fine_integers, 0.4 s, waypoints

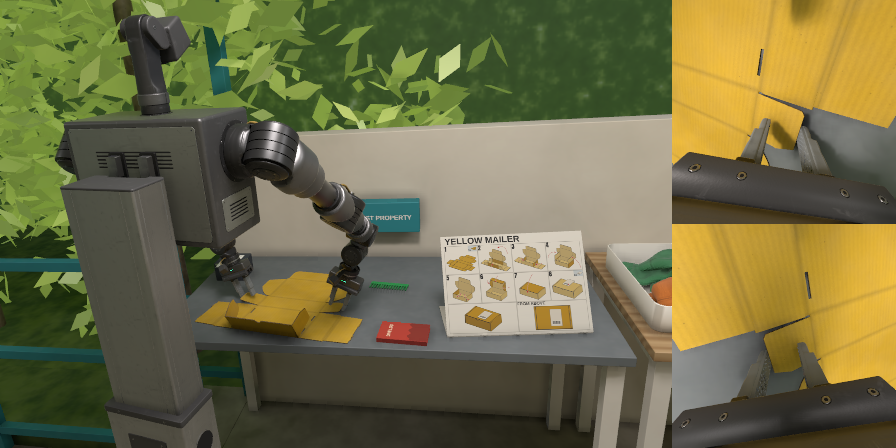R 566 -170 805, 0 35 -94, 0 94 35, 37. L 565 181 805, 0 -35 -93, 0 93 -35, 37. Base. Camera -863 -779 1624, 87 36 -33, 36 -93 -8
56589,-16954,80492,-54,-30882,-5623,3713,56473,18127,80539,65,-30869,5661,3714,0,0,0

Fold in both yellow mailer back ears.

56491,-12691,84310,-26,-30865,-5816,3595,56448,13888,84343,28,-30851,5773,3600,9,0,-1
